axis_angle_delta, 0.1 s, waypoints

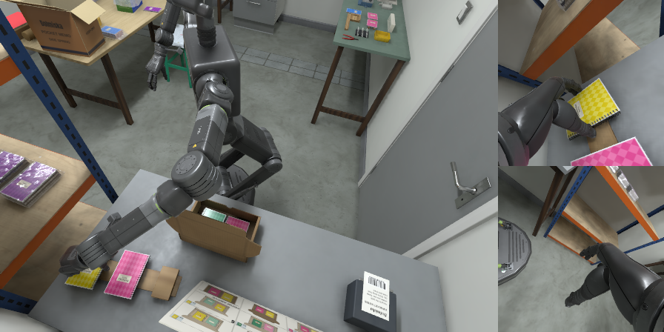R 227 -340 862, 5 -3 -100, 64 77 1, 95, tips 15 -8 124, 24 102 125, 7 102 125, -10 40 66, -21 39 60. L 486 562 854, 3 5 -100, -91 42 -1, 83, tips 15 4 125, 24 -95 126, 6 -95 125, -9 -40 62, -21 -39 56. Base. Camera 139 907 1689, -22 -58 -79, -96 26 8

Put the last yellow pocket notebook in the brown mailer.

right position: 0.0 0.0 0.0; rotation: 0.02 -1.00 -0.06 0.3; gripper: 9.4; thumb: 0.0 0.0 0.0; index: 0.0 0.0 0.0; middle: 0.0 0.0 0.0; little: 0.1 -0.1 -0.2
left position: 0.0 0.0 0.1; gripper: 6.9; thumb: 0.0 -1.5 0.2; index: 0.0 0.7 0.1; middle: 0.0 0.9 0.0; ring: -0.1 0.0 -0.3; little: 0.0 0.0 -0.1
base: 0.0 0.0 0.0
